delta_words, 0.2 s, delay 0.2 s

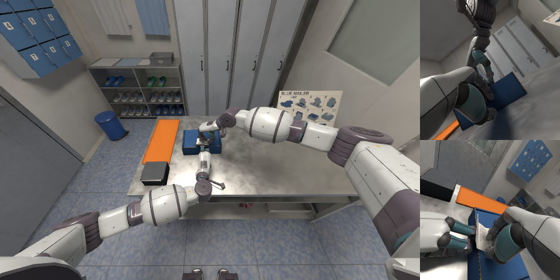R -22 636 570, -5 100 3, -90 -6 43, 8, tips 19 43 152, 30 77 155, 7 67 150. L -28 694 501, -5 66 75, 4 75 -66, 27, tips 21 -37 154, 30 -80 155, 7 -87 157. Base. Head 0 48. Camera 1533, 0 74 67, 100 0 0

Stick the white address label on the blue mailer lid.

R down 6 near 3 tipnear 1 ccw 1 open 14t505491502i500500500m499510504 L right 1 away 3 tipnear 1 close 1t500500500i500501500m500500501 B500500500 E500500
